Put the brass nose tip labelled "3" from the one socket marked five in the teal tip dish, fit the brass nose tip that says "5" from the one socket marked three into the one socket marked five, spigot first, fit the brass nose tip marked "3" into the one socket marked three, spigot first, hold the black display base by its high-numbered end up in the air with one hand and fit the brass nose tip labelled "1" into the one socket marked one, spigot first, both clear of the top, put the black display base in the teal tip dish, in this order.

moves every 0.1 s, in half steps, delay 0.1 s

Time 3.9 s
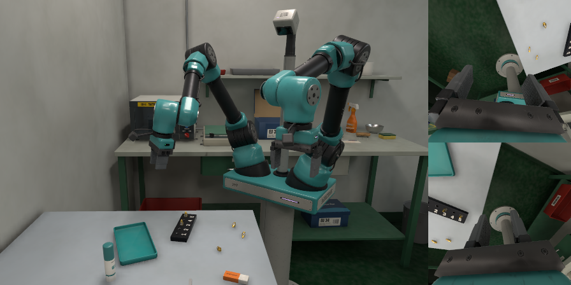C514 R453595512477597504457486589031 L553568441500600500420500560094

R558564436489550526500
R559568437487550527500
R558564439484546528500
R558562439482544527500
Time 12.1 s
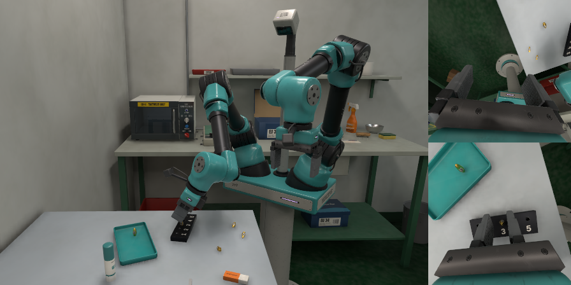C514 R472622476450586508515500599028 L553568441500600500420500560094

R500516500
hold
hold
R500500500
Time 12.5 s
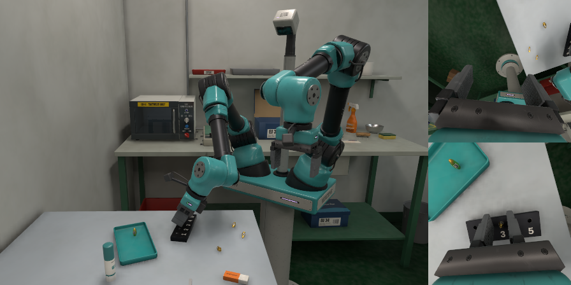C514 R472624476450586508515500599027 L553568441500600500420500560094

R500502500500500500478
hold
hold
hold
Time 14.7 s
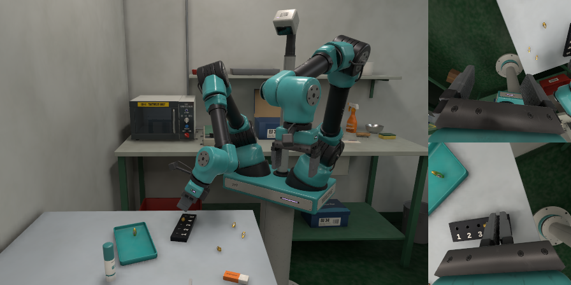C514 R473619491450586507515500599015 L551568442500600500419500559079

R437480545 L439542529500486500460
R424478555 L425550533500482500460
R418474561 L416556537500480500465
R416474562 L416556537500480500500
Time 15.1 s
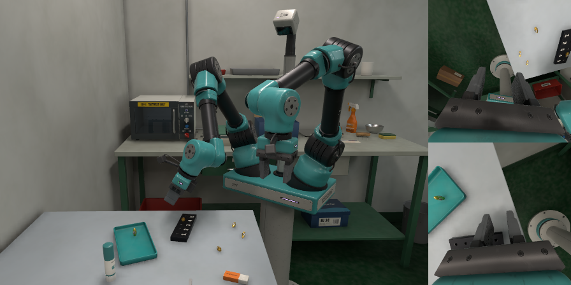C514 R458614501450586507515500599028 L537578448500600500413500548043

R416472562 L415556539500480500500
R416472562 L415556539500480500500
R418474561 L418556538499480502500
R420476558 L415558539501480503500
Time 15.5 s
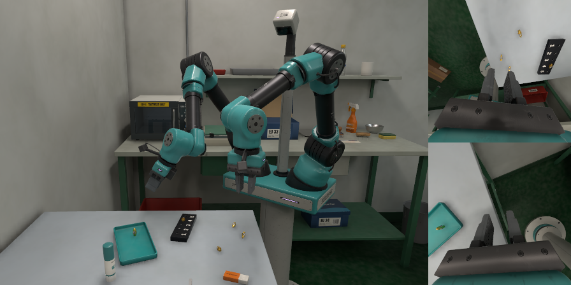C514 R440608515450586507515500599028 L518591456501600500406501534022

R432478550 L416556537502480501500
R450484538 L412558539500478500500
R474492522 L418556538500480500500
R488496509 L418556538500480500500
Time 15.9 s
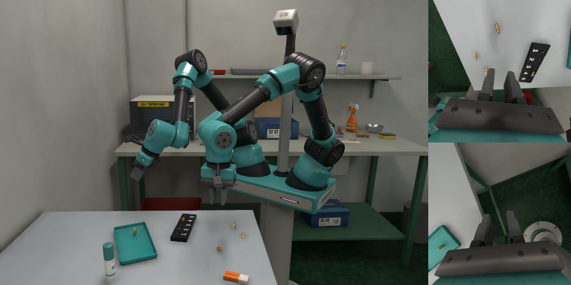C514 R427604525450586507515500599028 L500603465500600500402500519022

L415558539499480502500
L422554536499480502500
L428548532502482501500
L447536525502488501500
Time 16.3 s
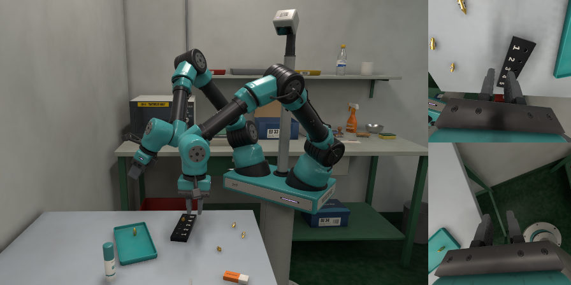C514 R426604525450586508515500599028 L482615473500600500400500503022

L469520514499494502500
L485508505499496502500
hold
hold
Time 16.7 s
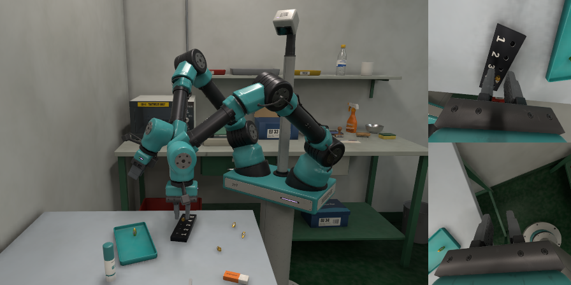C514 R426604525450586508515500599028 L475619476499600500400499498022

hold
L500506500
L500514500
L502524501
L502530501500502500494
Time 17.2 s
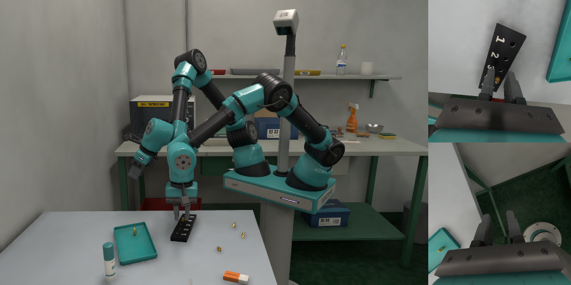C514 R426604525450586508515500599028 L475621476499600500400499498022

L500524500
L500516500
hold
hold
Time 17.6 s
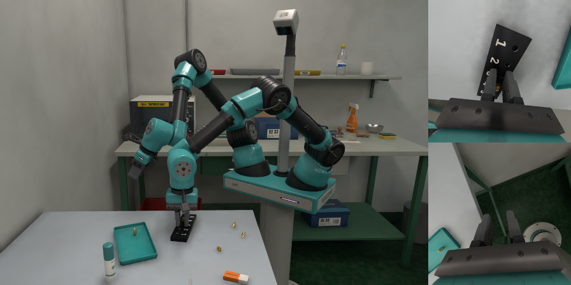C514 R426604525450586508515500599028 L476626476499600500400499499016

L500500500500500500484
hold
hold
hold
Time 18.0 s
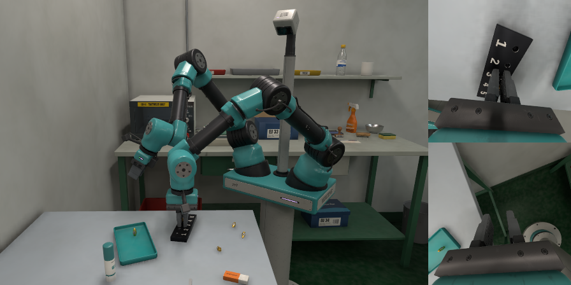C514 R426604525450586508515500599028 L476626476499600500400499499007

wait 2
L500492500
L500484500
L500468500
L500456500502498501500
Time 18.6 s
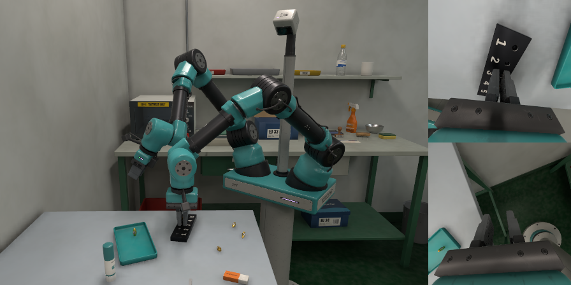C514 R426604525450586508515500599028 L476624476499600500400499499007

L500452500508494507500
R501500498 L499458502517492514500
R507496492499500497500 L501462503528486523500
R516488484499500495500 L501470503539480529500
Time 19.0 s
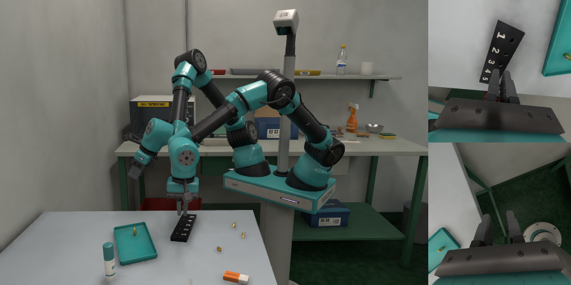C514 R426604525450587508515500599028 L476614477491599509401492494007

R534476469499500490500 L501472503544478532500
R550464453498500487500 L500472504546480532500
R565454440498500483500 L500468504549480531500
R571450437498500480500 L501468503552480530500
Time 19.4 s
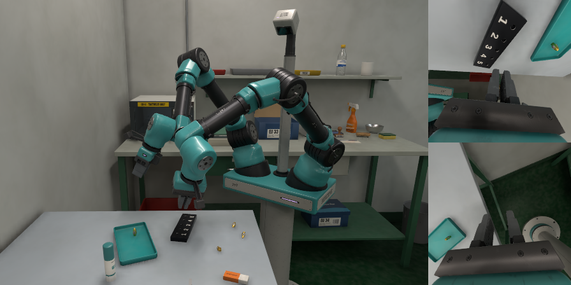C514 R435598517458590506515500599028 L476608478466587536407475473007

R573450434498500480500 L502468501553482528500
R571450433498500480500 L502468501553484528500
R572450435496500479500 L503468502554486527500
R573450434496500479500 L504466500557488526500
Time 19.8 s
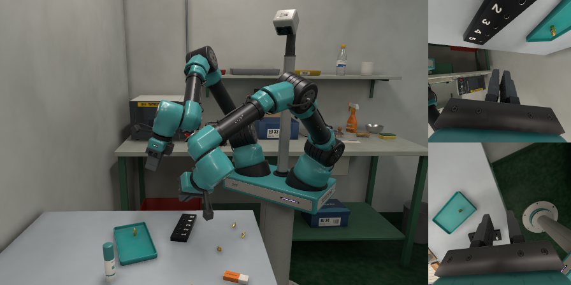C514 R451586502472596504515500599028 L476600478444558559418471450007

R570450434498500480500 L504466500558490524500
R570448434498500480500 L505466499558492524500
R573448434498500480500 L507466500559496522500
R569452436498500480500 L508466498557498521500
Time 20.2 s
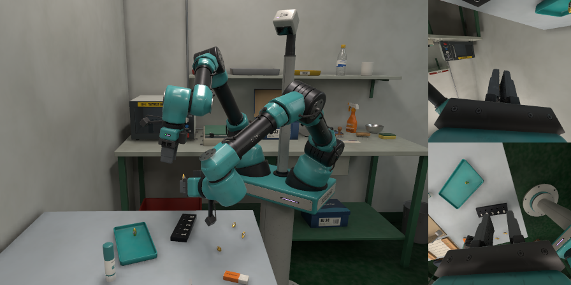C514 R465576490485599502515500599028 L477593478433524570426481436007

R560460445497500482500 L506468497554500522500
R547476458497500485500 L506474497547502518500
R529500473 L505484499532502512500
R512518486499500497500 L503490499518502508500
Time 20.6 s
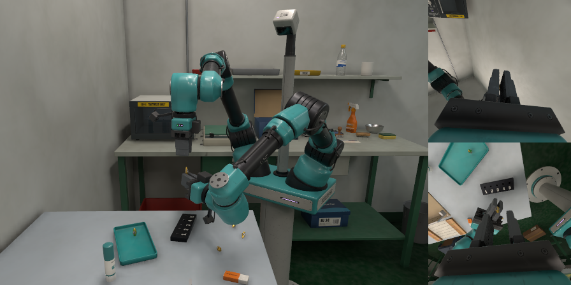C514 R478568478498600500515500599028 L478586478432485572428496431007

R503522495 L501496498510502503500
R500516500
R501508503
hold
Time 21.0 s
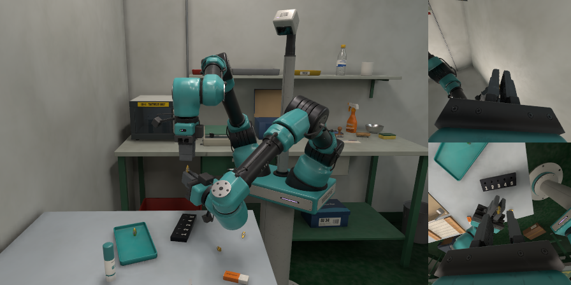C514 R480572476499600500515500599028 L479585477433477571427500431007

hold
R499508497
R499516497
R500528496
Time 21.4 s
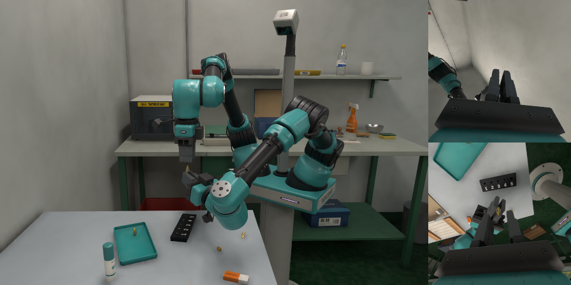C514 R480574476499600500515500599028 L479585477433477571427500431007

R502534497500500500491
R502532497 L500500500
R499520497
hold
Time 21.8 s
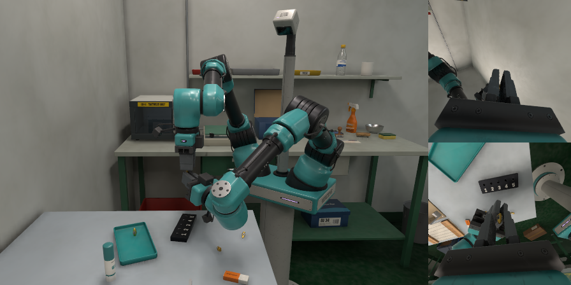C514 R480580475500600500515500599019 L479585477433477571427500431007

R500504500
R500500500500500500481
R500500500
hold
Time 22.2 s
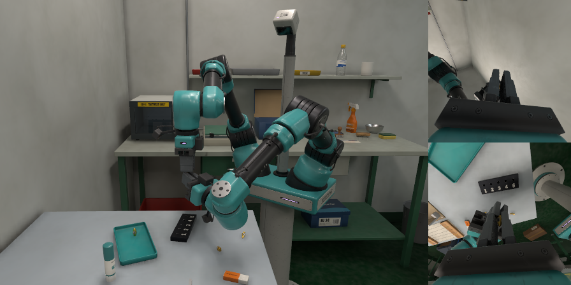C514 R480580475500600500515500599010 L479585477433477571427500431007

hold
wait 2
L501500503499500502521
hold
L500500500
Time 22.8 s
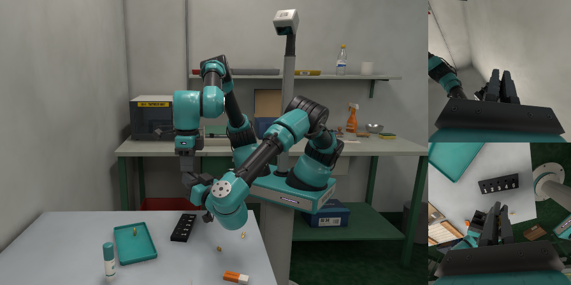C514 R480580475500600500515500599009 L479585478433476571427500431016

hold
hold
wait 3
L505504496
L511508488
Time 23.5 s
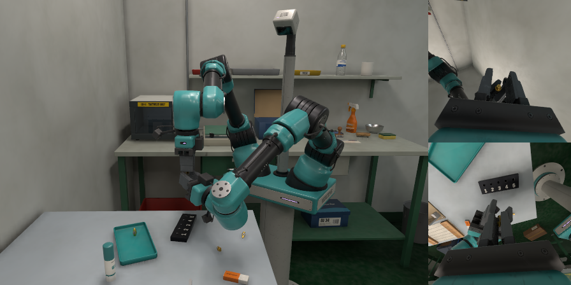C514 R480580475500600500515500599009 L479585477433477571427499431028

L523516476
L532524468498500499500
R499504502 L540522463489498496500
R500512504 L544516463476496493500
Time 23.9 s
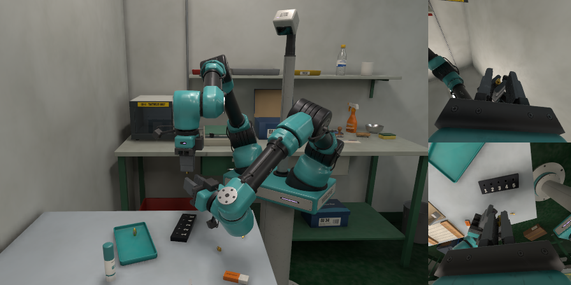C514 R480580475500600500515500599009 L485589472433478571427499431028

R497532512 L549506468461496491500
R494554522 L552502474449498489500
R492578534 L553494475439500486500
R491594539 L554494474437502485500
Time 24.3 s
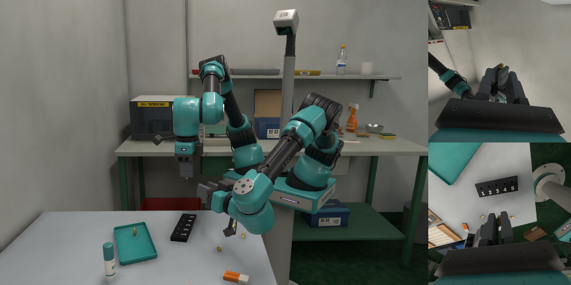C514 R479590479499600500515500599009 L496591465431507572429482433028

R490598541 L556492475436506484500
R490594538 L557492473437510482500
R493584533 L558492471437514482500
R494566522 L556494470439516481500
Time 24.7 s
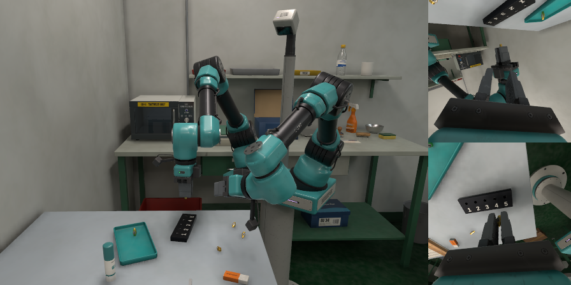C514 R477611487500600500515500599009 L509589459438548562422462451028

R498548511 L558490471441518478500
R499534502 L561490471442520476500
R499522502 L561490471443524474500
R499512502 L559490470444528472500
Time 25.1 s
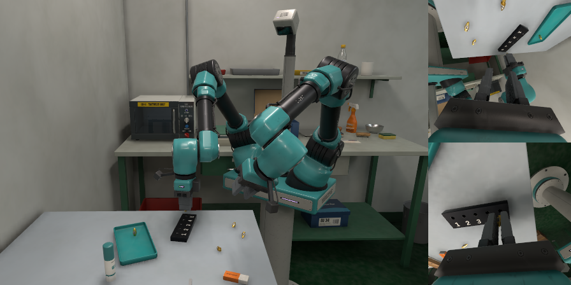C514 R476621489500600500515500599009 L522587452455580541411459481028

R500504500 L562488469446528469500
L559486470450528466500
L558486471455528467500
L552488474461526468500
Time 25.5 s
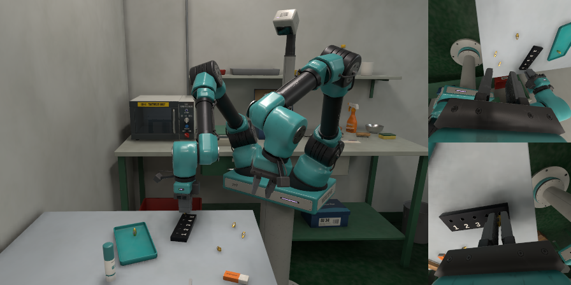C514 R476622489500600500515500599009 L535584445482598512403480514028

L537492480473518475500
L521496487484512484500
L510498494
L503500499497502498500
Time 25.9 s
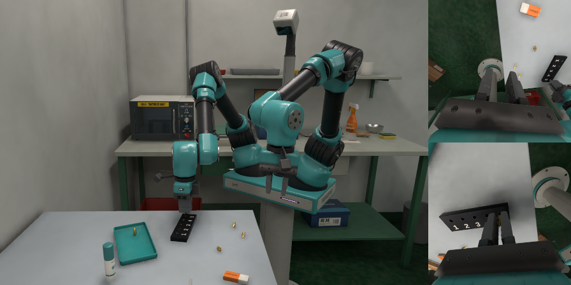C514 R476622489500600500515500599009 L543582441498600496404499528028

hold
hold
R500504500498500499500
R502508501497500498500
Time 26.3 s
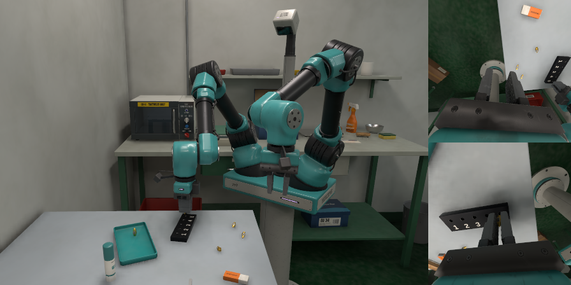C514 R476622489500600500515500599009 L543582441498600495404500529028

R502512501495500497500
R500514500
R500514500497500501500
R502512501
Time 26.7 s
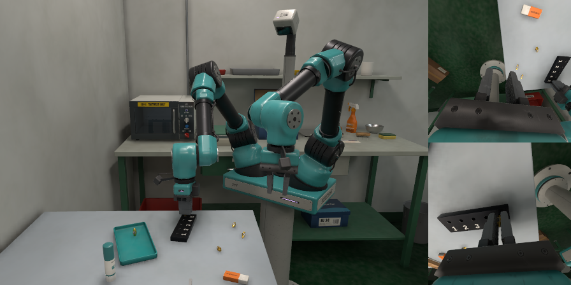C514 R477625490501600497515503599009 L543582441498600495404500529028

R500512500
R500510500
hold
hold
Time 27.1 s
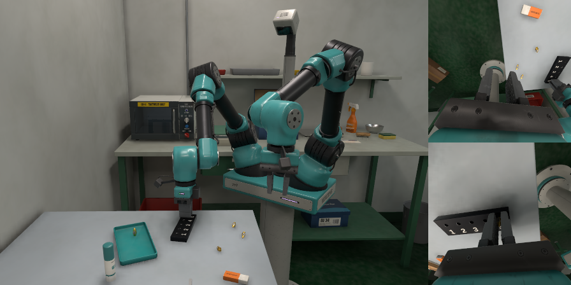C514 R477626490501600497515503599009 L543582441498600495404500529028

R500500500500500500511
hold
hold
hold
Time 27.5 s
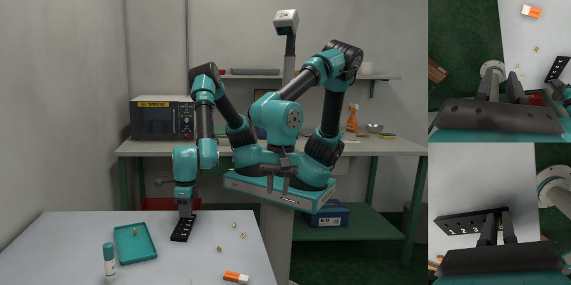C514 R477626490501600497515503599020 L543582441498600495404500529028

hold
hold
R500490500500500500508
R498480499
R497470498
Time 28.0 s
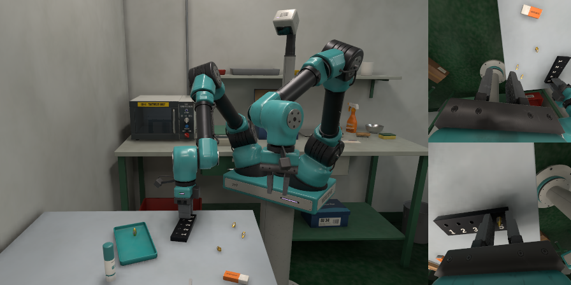C514 R477625490501600496515503599028 L543582441498600495404500529028

R490470494501500503500
R470478480503500511500
R448490465504500521500
R429498452506500529500
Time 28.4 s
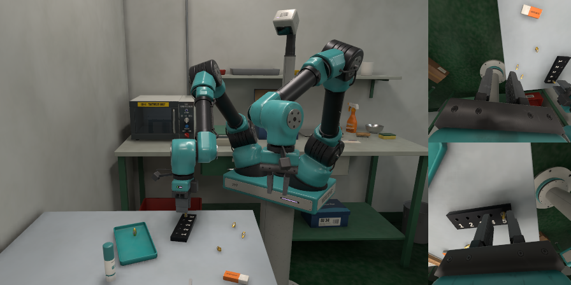C514 R472620486495600498515503599028 L543582441498600495404500529028

R415500444509502533500
R409500442508502535500 L500500500
R409498442507500536500
R411498442507500536500
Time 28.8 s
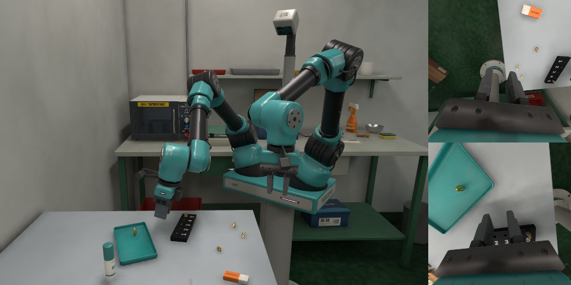C514 R453619475471596504515501599028 L543582441498600495404500529028

R422498448505500531500
R439500462504500525500
R461500475502500517500
R482500487
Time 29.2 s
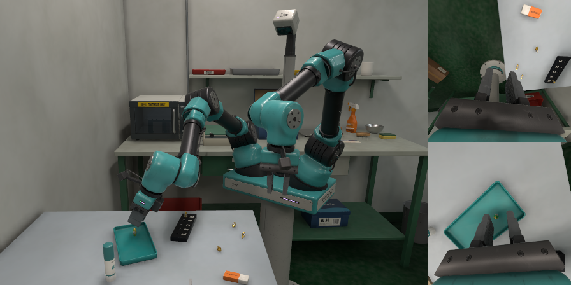C514 R438619465452588508516500599028 L543582441498600495404500529028

R493500496501500503500
hold
hold
R500506500
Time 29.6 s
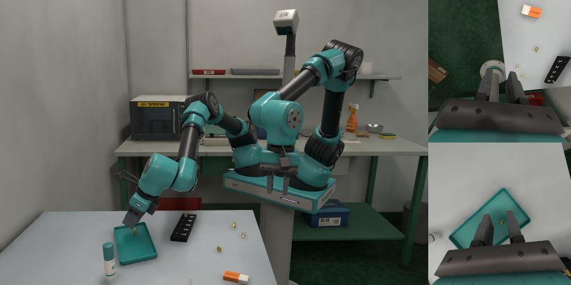C514 R437619464451587508516500599028 L543582441498600495404500529028

R500512500
R500522500
R500528500500498500491
R498524499
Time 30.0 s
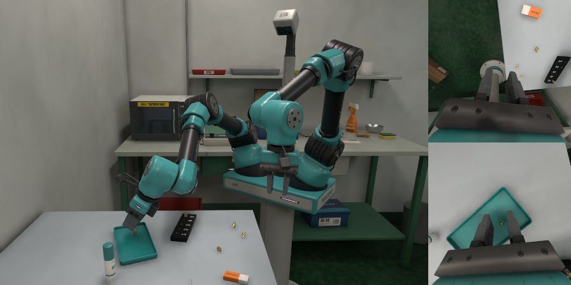C514 R437622464451587508516500599028 L543582441498600495404500529028

R498516499
hold
hold
R499500502500502500481
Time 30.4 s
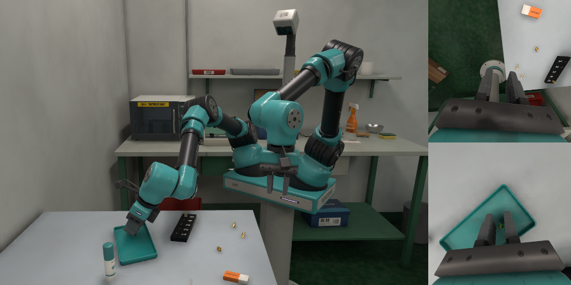C514 R437625464451587508515500599019 L543582441498600495404500529028

hold
R500500500500500500500
hold
hold
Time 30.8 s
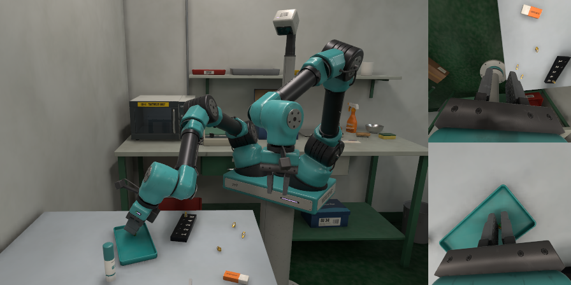C514 R437625464451587508515500599010 L543582441498600495404500529028

hold
R500492500
R500480500
R500466500
R503458499
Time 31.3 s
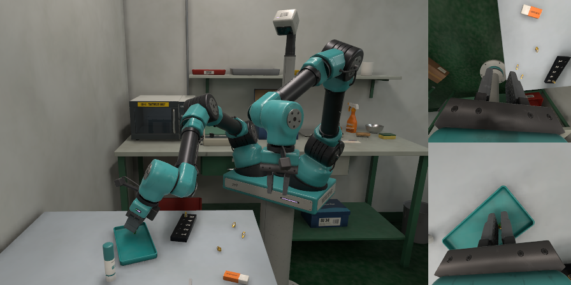C514 R437621464451587508515500599010 L543582441498600495404500529028

R518466506
R534482513
R558492520
R579498527
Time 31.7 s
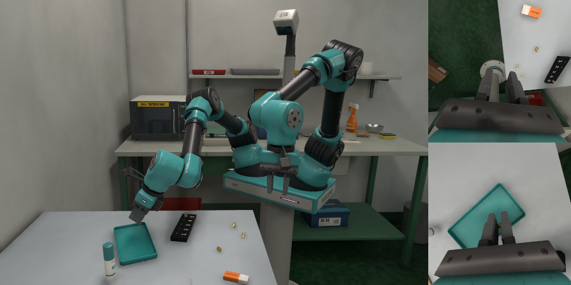C514 R444616466450587508515500599010 L543582441498600495404500529028

R590498532
R591500534
R588500532
R576502528
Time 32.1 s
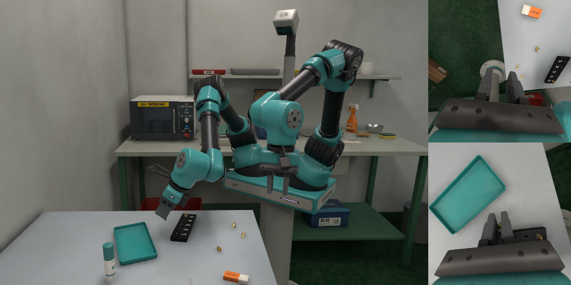C514 R464616473450586507515500599010 L543582441498600495404500529028

R550510517
R529520510
R511522504
R503518502
